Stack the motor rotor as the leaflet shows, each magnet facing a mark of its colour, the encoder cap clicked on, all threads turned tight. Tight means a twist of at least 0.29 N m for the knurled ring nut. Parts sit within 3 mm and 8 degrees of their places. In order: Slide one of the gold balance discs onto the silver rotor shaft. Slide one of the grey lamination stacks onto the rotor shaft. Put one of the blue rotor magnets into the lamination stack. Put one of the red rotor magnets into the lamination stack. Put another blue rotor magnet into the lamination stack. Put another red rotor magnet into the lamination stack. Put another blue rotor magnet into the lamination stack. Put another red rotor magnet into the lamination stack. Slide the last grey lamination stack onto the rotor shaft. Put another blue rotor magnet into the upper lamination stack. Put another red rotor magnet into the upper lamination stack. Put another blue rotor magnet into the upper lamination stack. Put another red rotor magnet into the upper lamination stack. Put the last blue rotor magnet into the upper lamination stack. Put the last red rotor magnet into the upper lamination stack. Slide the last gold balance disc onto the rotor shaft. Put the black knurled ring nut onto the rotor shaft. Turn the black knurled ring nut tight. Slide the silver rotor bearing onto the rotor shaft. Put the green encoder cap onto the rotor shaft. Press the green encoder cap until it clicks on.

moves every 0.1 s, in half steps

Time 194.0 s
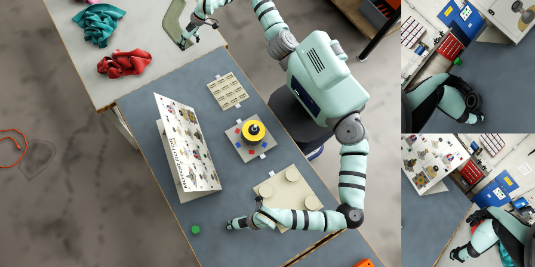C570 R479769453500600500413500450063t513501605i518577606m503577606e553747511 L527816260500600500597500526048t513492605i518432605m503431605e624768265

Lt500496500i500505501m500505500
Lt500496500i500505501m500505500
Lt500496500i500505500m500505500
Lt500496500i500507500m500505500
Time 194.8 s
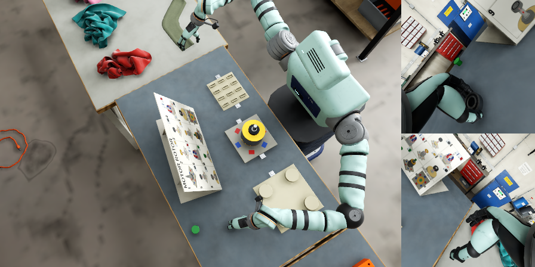C570 R479769453500600500413500450063t513501605i518577606m503577606e553747511 L527816261500600500597500526035t513489605i518441606m503441606e624768265

Lt501483497i499511497m500503498
Lt501481496i499512497m500505498
L502494501t502481496i500513496m500506498
L501482502
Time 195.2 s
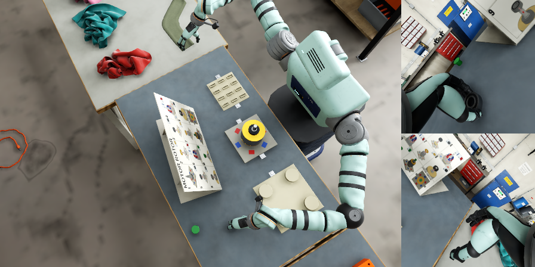C570 R479769453500600500413500450063t513501605i518577606m503577606e553747511 L527816260500600500597500526032t513486604i518442606m503441605e624768265

L504468509
L505462533500496500500i499513497
L508458560501490498500
L510454584501486498500
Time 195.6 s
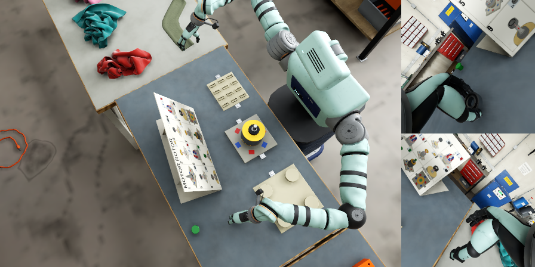C570 R479769453500600500413500450063t513501605i518577606m503577606e553747511 L528809268500600500596500529032t513486604i518442606m503441605e624764265

L513450597500486500500
L513448601500486500500
L513450603502484501500
L512452599502484501500
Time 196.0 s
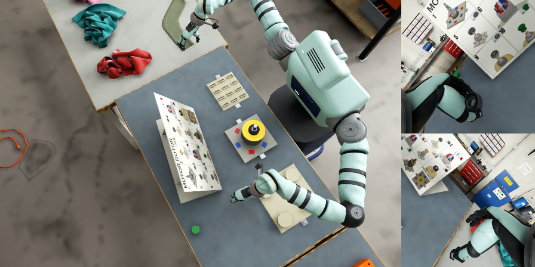C570 R479769453500600500413500450063t513501605i518577606m503577606e553747511 L530799290500600500592500540032t513486604i518442606m503441605e619759266

L510454592501486498500
L509460579501488498500
L510466563502490501500
L507476543502494501500
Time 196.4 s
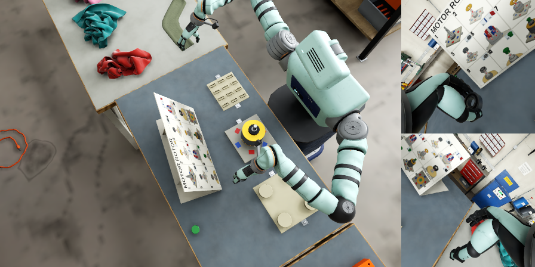C570 R479769453500600500413500450063t513501605i518577606m503577606e552747511 L532790307500600500587501549032t513486604i518442606m503441605e610752269

L507484529501496498500
L504490514
hold
hold
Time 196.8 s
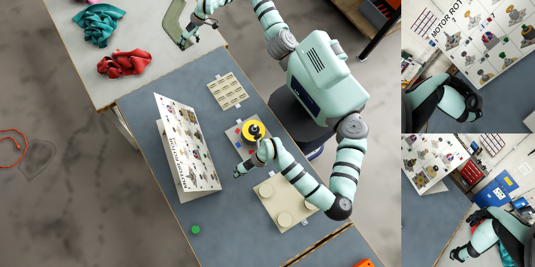C570 R479769453500600500413500450063t513501605i518577606m503577606e552747511 L532789311500600500586500550032t513486604i518442606m503441605e607749270

hold
hold
B502503500
B506513500
R504496495 B511527499
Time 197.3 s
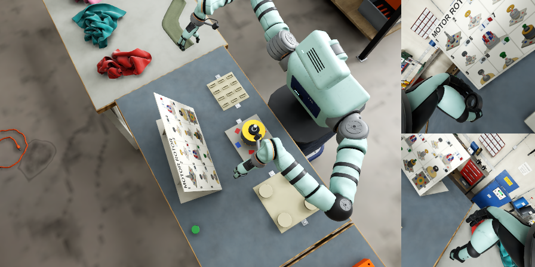C570 R479770452500600499413500450063t513501605i518577606m503577606e553747508 L532788310501600499586500550032t513486604i518442606m503441605e607749268

B517539499
B521547499
B523551498
B522551498
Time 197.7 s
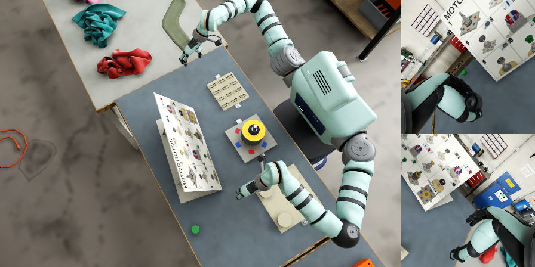C570 R482769429500600500413500450063t513501605i518577606m503577606e555747487 L535789286501600500587499550032t513486604i518442606m503441605e609750246

B520547499
B517539499
B512527499
B506513500
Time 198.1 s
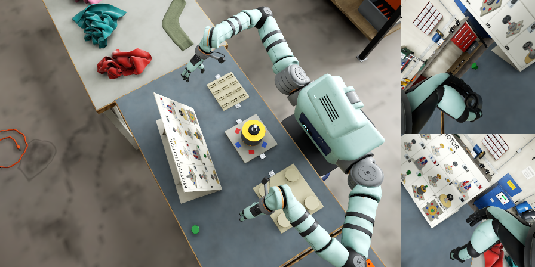C570 R484769410500600501413500451063t513501605i518577606m503577606e558747469 L536789268500600501587499549032t513486604i518442606m503441605e610749228

hold
hold
hold
hold
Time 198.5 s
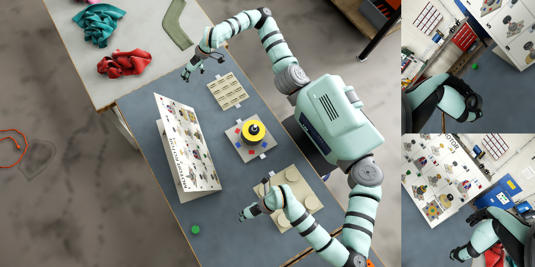C570 R484769412500600499413500451063t513501605i518577606m503577606e558747468 L536788269501600499587500550032t513486604i518442606m503441605e610749227

hold
hold
hold
hold
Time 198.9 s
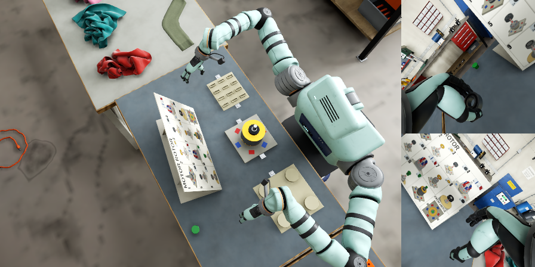C570 R484769411500600500413500451063t513501605i518577606m503577606e558747468 L536789268501600500587500550032t513486604i518442606m503441605e610749227

L504480509500502500500
L506468522500508500500
L510468553500518500500
L514472583500528500500
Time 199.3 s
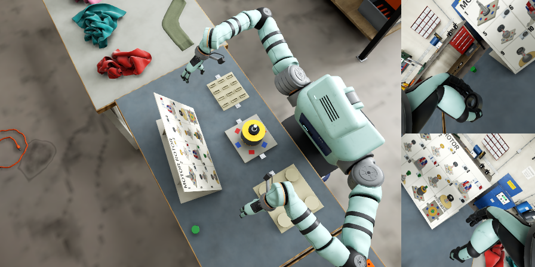C570 R484769411500600500413500451063t513501605i518577606m503577606e558747468 L537784274501600500590499543032t513486604i518442606m503441605e608746229

L516474606500536500500
L517474617502540501500
L519474619502542501500
L519474619500542500500
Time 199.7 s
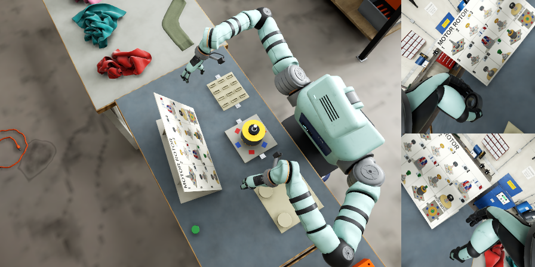C570 R484769411500600500413500451063t513501605i518577606m503577606e558747468 L540779299500600499599500516032t513486604i518442606m503441605e597742236

L519474619502542501500e437496553
L519474619502542501500e438498560
L519474619502542501500e440496566
L519476619502540501500e441502571
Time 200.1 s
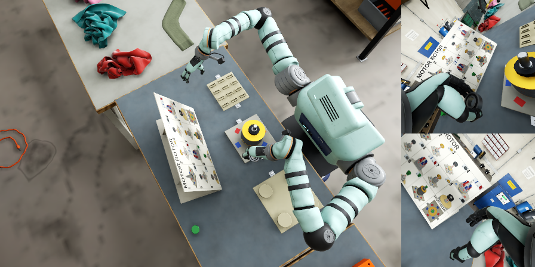C570 R484769411500600500413500451063t513501605i518577606m503577606e558747468 L543774325500600499599500484032t513486604i518442606m503441605e584740250

L518480615502540501500
L517486611502538501500
L515490595502534501500
L514496577502528501500
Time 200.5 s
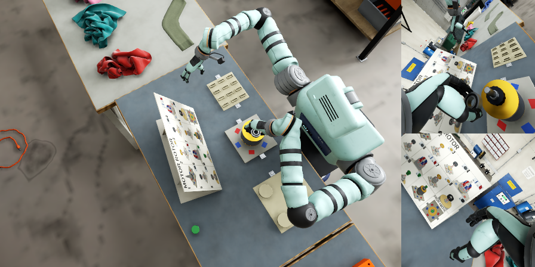C570 R483769411500600500413500451063t513501605i518577606m503577606e558747468 L546771349500600499590499457032t513486604i518442606m503441605e573740266

L509506548502516501500
L506514524502508501500
L504510507
hold
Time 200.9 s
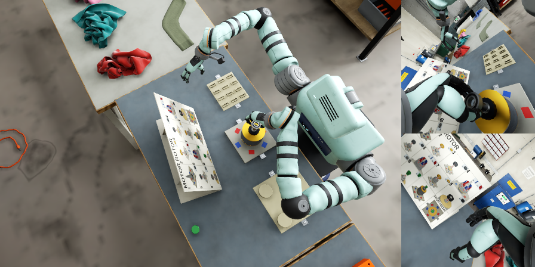C570 R484769411500600500413500451063t513501605i518577606m503577606e558747468 L547774357500600500586499450032t513486604i518442606m503441605e570742271

hold
hold
hold
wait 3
L503498497
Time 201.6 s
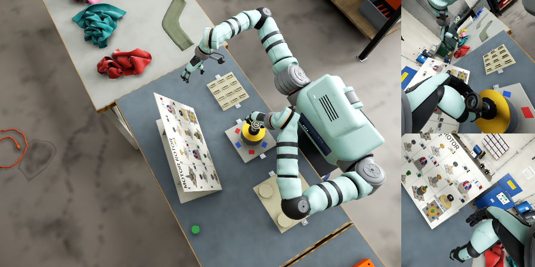C570 R484769411500600500413500451063t513501605i518577606m503577606e558747468 L547774356500600500586500450032t513486604i518442606m503441605e570742271

hold
L502496499
hold
L502498501502500501500
L502504501504502501500
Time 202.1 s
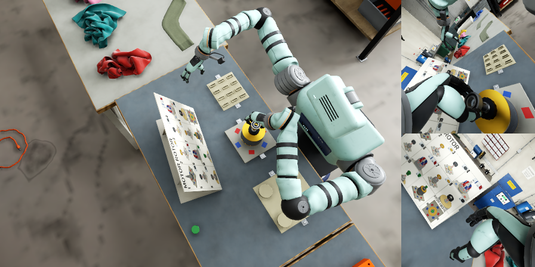C570 R484769411500600500413500451063t513501605i518577606m503577606e558747468 L547774356500600501586500450032t513486604i518442606m503441605e570743271

L502506501504502501500
L502506501
L502508501
L504512499e496524499
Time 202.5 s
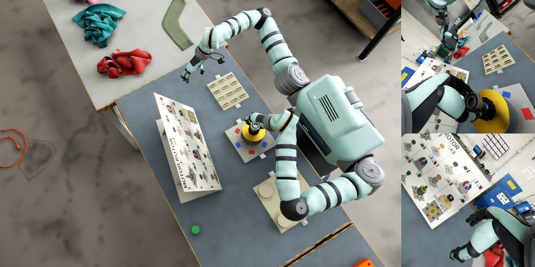C570 R484769411500600500413500451063t513501605i518577606m503577606e558747468 L547777357500600502586501449032t513486604i518442606m503441605e570746270

L504520499e496528499
L502526499
L502526499
L502520499
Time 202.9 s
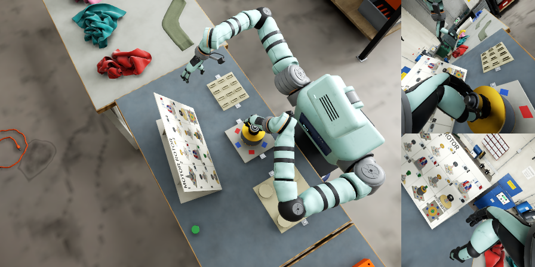C570 R484769411500600500413500451063t513501605i518577606m503577606e558747468 L547783356500600502586501449032t513486604i518442606m503441605e570751270

L504512501
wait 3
L502496499t500491499i499507499m501503500
Lt499500500i500501500m500501500
L502494499t500501500i500499500m500499500
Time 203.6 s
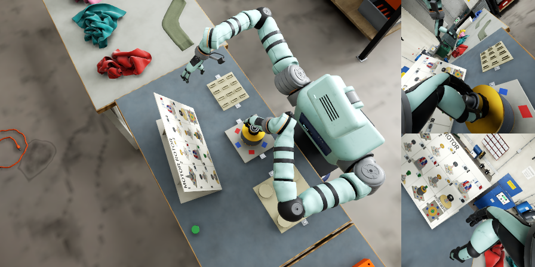C570 R484769411500600500413500451063t513501605i518577606m503577606e558747468 L547784357500600502586501449035t512488605i518441606m503440606e569752270

Lt500501500i500499500m500498500
L502494499t501501500i500498500m500497500
L502494499t500502500i500497500m500497500
L502494499t500507500i500488499m500491500
